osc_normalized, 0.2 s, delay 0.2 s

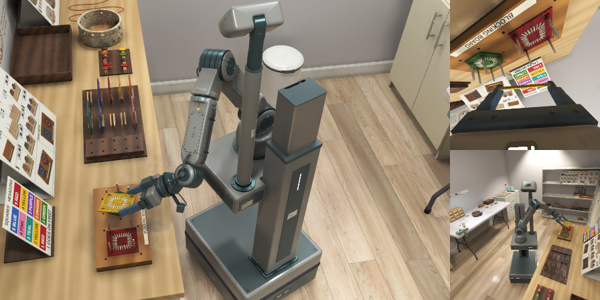R -60 593 147, 43 74 -51, -74 62 26, 95. Base. Camera -1066 977 1458, 56 -42 -71, -56 -82 4

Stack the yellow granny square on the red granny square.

[-0.077, 0.030, -0.151, -0.036, -0.087, 0.110, -0.54, 0.000, 0.000, 0.000]
